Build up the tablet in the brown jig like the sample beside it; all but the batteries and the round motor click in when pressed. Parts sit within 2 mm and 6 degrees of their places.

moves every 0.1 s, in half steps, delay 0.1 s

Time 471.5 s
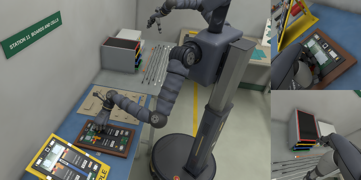C537 R535629603500600500432500574096t515488623i521606624m504606625r487607622l472604602e618591630 L451732460487599504541501591004t518468607i518441609m507456574r490460566l479461559e534681434

Lt500498498i501504498m500500497r500500497l500500498
Li501505498
Lm500500497r500500497l501500497
Lm500500497r500500497
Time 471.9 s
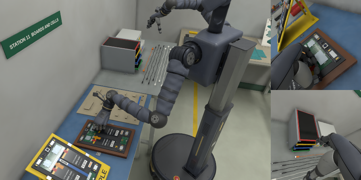C537 R535629603500600500432500574096t515488623i521606624m504606625r487607622l472604602e618591630 L451732460487599504541501591003t518467607i518441608m507456571r490460563l479461557e534681434

Lm500500497l501499498
hold
L500496500m500500497r500499498l500499498
L500488500
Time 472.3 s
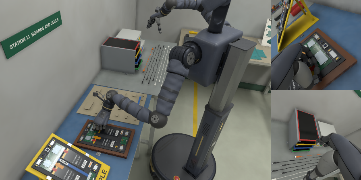C537 R535629603500600500432500574096t515488623i521606624m504606625r487607622l472604602e618591630 L451732460487599504541501591003t518467607i518441608m507456568r490460561l479460555e534681434

L500484500
hold
hold
hold
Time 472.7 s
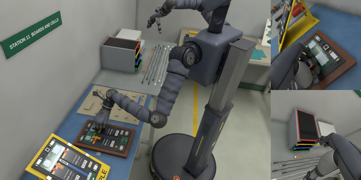C537 R535629603500600500432500574096t515488623i521606624m504606625r487607622l472604602e618591630 L451730460487599504541501591003t518467607i518441608m507456566r490459560l479459554e534681434

hold
L502504500502484500500
L502508502502472500500
L500510502500478500500
L500510500
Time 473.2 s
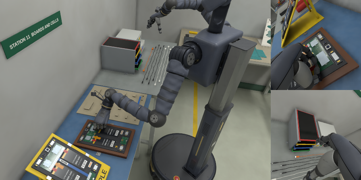C537 R535629603500600500432500574096t515488623i521606624m504606625r487607622l472604602e618591630 L452731460486599504529500596003t518467607i518441608m507456566r490459560l479459554e533683437

L502506500
hold
hold
hold
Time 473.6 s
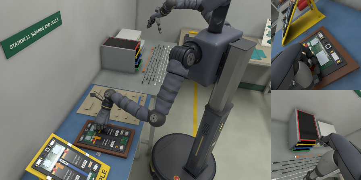C537 R535629603500600500432500574096t515488623i521606624m504606625r487607622l472604602e618591630 L452732460486599503527501596003t518467607i518441608m507456566r490459560l479459554e533684439

Li500503499
Lt500499500i500501500
Lt500501500i500499500
Lt500503500i500498500
Lt500504500i500496500
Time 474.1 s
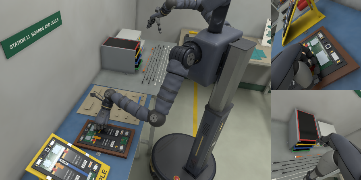C537 R535629603500600500432500574096t515488623i521606624m504606625r487607622l472604602e618591630 L452732460487599503527501596004t518468607i518441609m507456566r490459560l479459554e533684439

Lt499504500i499494500m500500503r500500502l500500502
Lt499502500m500500505r500500503l500501504
Lm500500506r500500504
Li500499499m499500505l501501503
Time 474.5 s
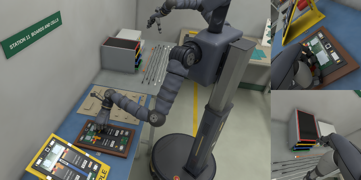C537 R535629603500600500432500574096t515488623i521606624m504606625r487607622l472604602e618592630 L452732460487599503527501596011t517472607i518435609m507456569r490459561l478460556e533684439

Lr500500502l500500502
Lr500500502
Lm500500501l500500501
hold
L500498500t500501500i500499500
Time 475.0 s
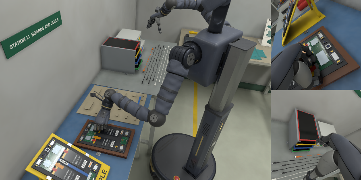C537 R535629603500600500432500574096t515488623i521606624m504606625r487607622l472604602e618591630 L452732460487599503527501596012t517472607i518434608m506456574r490459565l478460559e533684439

L500494500r500501501
L500490500500498502500
L500492500500490502500
L498496502500480500500
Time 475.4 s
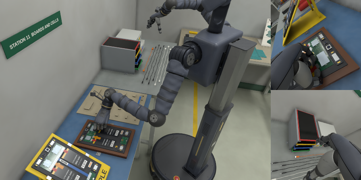C537 R535629603500600500432500574096t515488623i521606624m504606625r487607622l472604602e618591630 L452731460486599503526501597013t517473607i518433608m506456574r490460566l479461559e533683439

L498498502500484500500
hold
hold
hold
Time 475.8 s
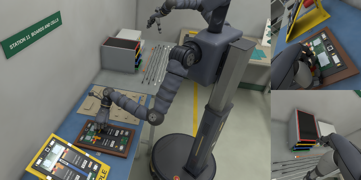C537 R534629603500600500432500574096t515488623i521606624m504606625r487607622l472604602e618591630 L451730460485599502517501598013t517473607i518433608m506456574r490460566l479461559e532685442

L502506500500500498500
L500512500
L500510500
hold
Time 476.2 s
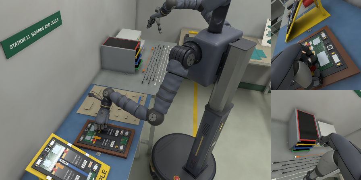C537 R535629603500600500432500574096t515488623i521606624m504606625r487607622l472604602e618591630 L452732460486599502517501598013t517473607i518433608m506456574r490460566l479461559e532685442

hold
hold
Lt500495500i500505500
hold
Li500505500
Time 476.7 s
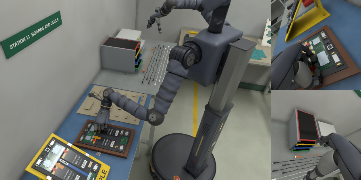C537 R535629603500600500432500574096t515488623i521606624m504606625r487607622l472604602e618591630 L452732460486599502517501598009t517471607i518436608m506456574r490460566l479461559e532685442

Lt500498500i500505500
Lt500503500i501505500
Li501505500
Li501505500
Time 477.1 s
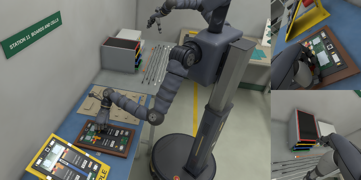C537 R535629603500600500432500574096t515488623i521606624m504606625r487607622l472604602e618591630 L452732460486599501517501598006t517470607i518441608m506457574r490460566l479461559e532685442

Lt500498499i500502499r500500499
Lt501496498i500502498m500500497r500500497l500500498
hold
Lt500496499i500503498m500500497r500500497l501500497
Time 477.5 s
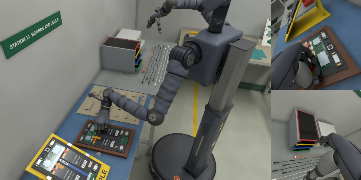C537 R535629603500600500432500573096t515488623i521606624m504606625r487607622l472604602e618591630 L452732460486599502517501598005t518469606i518442608m506456573r490460564l478461558e532685442

L500500500t500497499i501504498m500500497r500500497
Lt500498499m500500497r500500497l501499498
Lm500500497r500499498l500499498
hold
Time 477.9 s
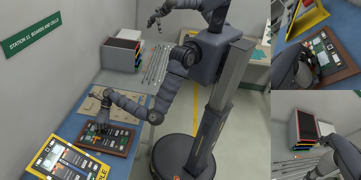C537 R535629603500600500432500574096t515488623i521606624m504606625r487607622l472604602e618591630 L452732460486599502517501598004t518468607i519441608m506456569r490460561l479460555e532685442

hold
L500492500m500499498r499499499l500500499
L500484500
hold
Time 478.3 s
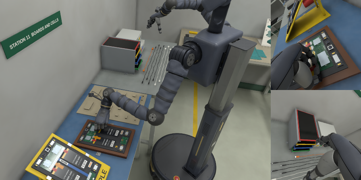C537 R535629603500600500432500574096t515488623i521606624m504606625r487607622l472604602e618592630 L452731460486599502517501598004t518468607i519441608m506456567r490459560l479460554e532685442

L500496500
L500498500
hold
L500500500500502500500
L502504498500512500500e504492481
L502506498498520500500
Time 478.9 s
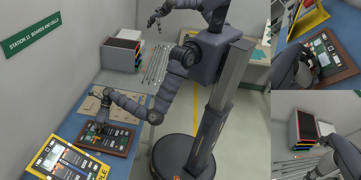C537 R535629603500600500432500574096t515488623i521606624m504606625r487607622l472604602e618591630 L452730460486599502518501598004t518468607i519441608m506455566r490459560l478460554e532685442

L502508498498516500500
L502510500
hold
Lt500497499r500499499
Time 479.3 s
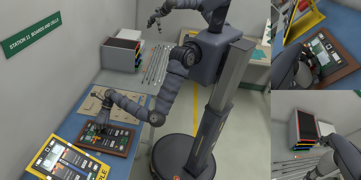C537 R535629603500600500432500574096t515488623i521606624m504606625r487607622l472604602e618592630 L452732460487599502528502596004t518468606i519442608m506455566r490459560l478460554e533683438

hold
hold
L500490500
L500482500500498500500
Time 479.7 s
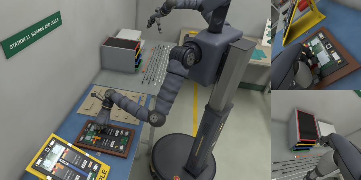C537 R535629603500600500432500574096t515488623i521606624m504606625r487607622l472604602e618592630 L452732460486599502528502596003t518467607i519442608m506455566r490458559l478460554e533683438

L503486497502492500500
L509498496502486500500
L508506498502488502500
L504510499
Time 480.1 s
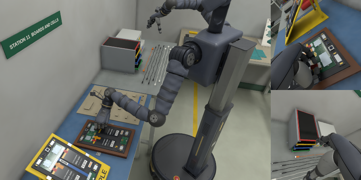C537 R535629603500600500432500574096t515488623i521606624m504606625r487607622l472604602e618592630 L453729459487599502524501597003t518467607i519442608m506455566r490458559l478460554e533684439

L500512500
L500512500
L500506500
Lt500499499i500502500
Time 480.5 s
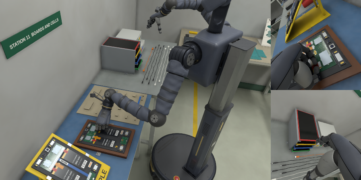C537 R535629603500600500432500574096t515488623i521606624m504606625r487607622l472604602e618592630 L453732459486599503520500598001t518466606i519445607m506455566r490458559l478460554e534685440

Li500502500
Lt500499500
Lt500498500i500502500
hold
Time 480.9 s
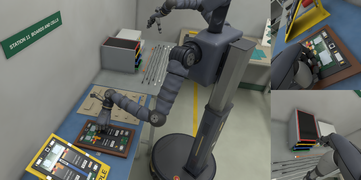C537 R535629603500600500432500574096t515488623i521606624m504606625r487607622l472604602e618592630 L453732459486599503520500598000t518465605i519447606m506455566r490458559l478460554e534685440

L502498500500504500500i500502500
L504496501498508500500t500498500
L502496502498506500500i500502500
L502502502
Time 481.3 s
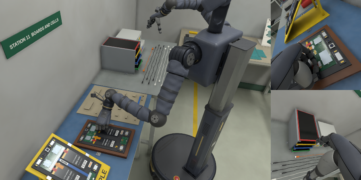C537 R534629603500600500432500574096t515488623i521606624m504606625r487607622l472604602e618592630 L454732459486599503523501597000t518463605i519449606m506455566r490458559l478460554e535684439

Lt500498500i500502500
L500502500i500502499
Lt500498499
L500500500t500498499i500502499
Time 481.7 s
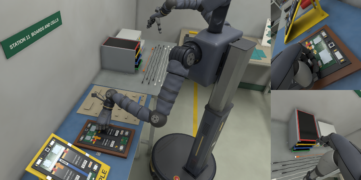C537 R535629603500600500432500574096t515488623i521606624m504606625r487607622l472604602e618592630 L454732459486599502524501597000t518462606i519450607m506455566r490458559l478460554e535684439

Lt500499499i500501499m500500501r500500501
Lt500503501i499495501m500501503r500501503l500500502
Lt500508502i498488501m500501504r500501505
Lt500509501i498486501m500500503r500499504l501501505
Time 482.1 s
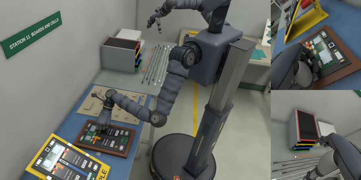C537 R535629603500600500432500574096t515488623i521606624m504606625r487607622l472604602e618592630 L454732459486599502524501597000t518462605i519449607m506456566r490458559l478460554e535684439

Li499488500m500500502r500500503
Li499492500m500500502r500500502l501501503
Li500498500m500500505
Li500501501m500500504r500501501l500500501
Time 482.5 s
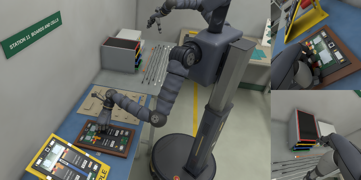C537 R535629603500600500432500574096t515488623i521606624m504606625r487607622l472604602e618592630 L454732459486599502524501597011t518471607i518433607m506456570r490459565l479461559e535684439

Li500502500
hold
hold
L500486500t500502500i500499500
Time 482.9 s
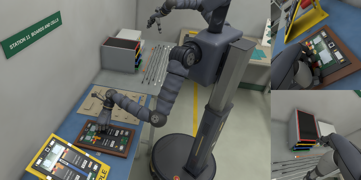C537 R535629603500600500432500574096t515488623i521606624m504606625r487607622l472604602e618592630 L454732459486599502524501597011t518471607i517434608m506456574r490460566l479461560e535684439

L498476500500502500500
L490478500500510500500
L482488500500518500500
L485496499500516500500
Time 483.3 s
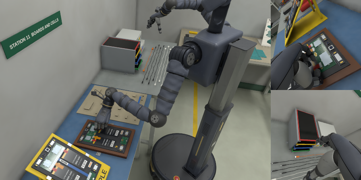C537 R535629603500600500432500574096t515488623i521606624m504606625r487607622l472604602e618592630 L453728460486599503529501596013t518473607i517433608m506456574r490460566l479461560e534683438

L494500499
hold
hold
L500506500500496500500
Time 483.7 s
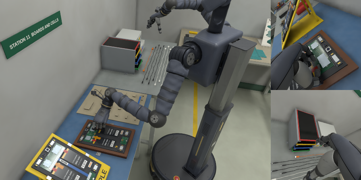C537 R535629603500600500432500574096t515488623i521606624m504606625r487607622l472604602e618592630 L451728459486599504534501594013t518473607i517433608m506456574r490460566l479461560e533682436

L500512498498494498500
L500518498
L500518500
L500512500
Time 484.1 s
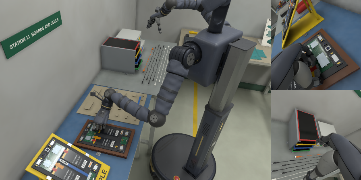C537 R534629603500600500432500574096t515488623i521606624m504606625r487607622l472604602e618592630 L451731459487599502531502595013t518473607i517433608m506456574r490460566l479461560e533683438

hold
hold
Lt500496500i500504500
Lt500495500i500505500
Li501505500
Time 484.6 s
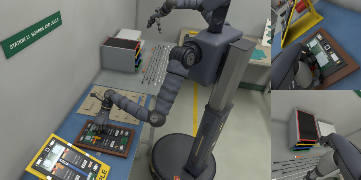C537 R535629603500600500432500574096t515488623i521606624m504606625r487607622l472604602e618592630 L451732459487599502531502595012t518472607i517434608m506456574r490460566l479461560e533683438

Li501505500
Lt500498500i501505500
Li500505500
Li500503500
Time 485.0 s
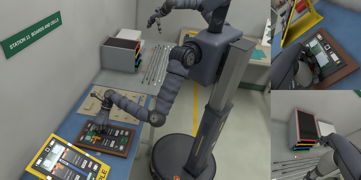C537 R535629603500600500432500574096t515488623i521606624m504606625r487607622l472604602e618592630 L451732459487599502531502595004t518468607i519440608m506456574r490460566l479461560e533683438

Lt500499498i500502498m500500499l500500499
Lt500498498i500503498m500500497r500500497l500500497
Lt501497498i501504498
Lm500500497r500500497l501500497
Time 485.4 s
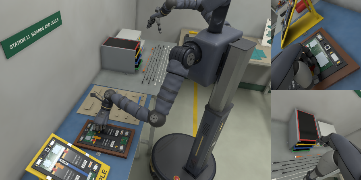C537 R535629603500600500432500574096t515488623i521606624m504606625r487607622l472604602e618592630 L451732459487599502531502595004t518468606i518441608m506456573r490460565l478461559e533683438

Lm500500497r500500497l501499498
Lt499497499m500500497l501499498
hold
L500494500m500500497r500499498l500499498
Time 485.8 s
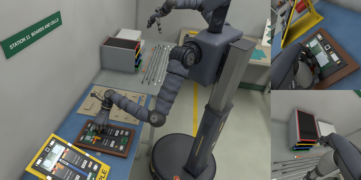C537 R535629603500600500432500574096t515488623i521606624m504606625r487607622l472604602e618592630 L451732459487599502531502595004t518468607i519441608m506456569r490460561l479460555e533683438

L500486500
L500478500
L502476502500498500500
L505490503502490500500
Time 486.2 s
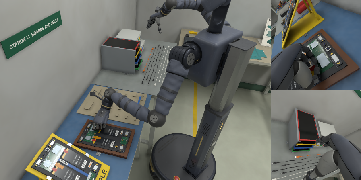C537 R534629603500600500432500574096t515488623i521606624m504606625r487607622l472604602e618592630 L451729459487599502531502595004t517468607i519441608m506456566r490459559l479459553e533683437

L505506505502484502500e495506513
L505510503500488500500
hold
L500500500
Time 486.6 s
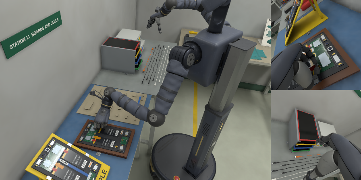C537 R535629603500600500432500574096t515488623i521606624m504606625r487607622l472604602e618592630 L452729460486599502523501597004t517468607i519441608m506456566r490459559l479459553e532684439

hold
L500500500
L498506500500502502500
L498512498
L500512498
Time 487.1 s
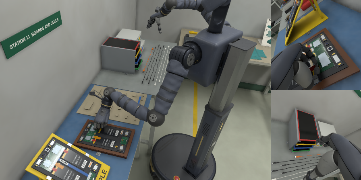C537 R535629603500600500432500574096t515488623i521606624m504606625r487607622l472604602e618592630 L452729460486599502524501597004t517468607i519441608m506456566r490459559l479459553e532684439

L500510500
hold
hold
hold
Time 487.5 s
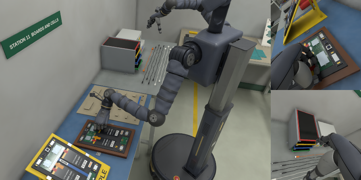C537 R535629603500600500432500574096t515488623i521606624m504606625r487607622l472604602e618592630 L451732460486599502524501597004t517468607i519441608m506456566r490459559l479459553e533684440

L500500500t500498499i500502499
Lt500500499i500501500
Lt500502500i500498500
Lt500503500i500497500
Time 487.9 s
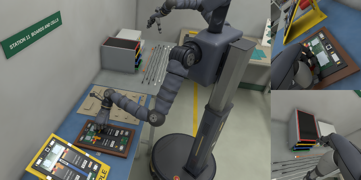C537 R535629603500600500432500574096t515488623i521606624m504606625r487607622l472604602e618592630 L451732460486599502524501597004t517468607i518441608m506456566r490459559l479459553e533684440

Lt500505500i500493499m500500501r500500501l500500501
Lt500502500i499495500m500500504r500501503
Li499497500m500500506r500502503l500501502
Lm500500506r500502503
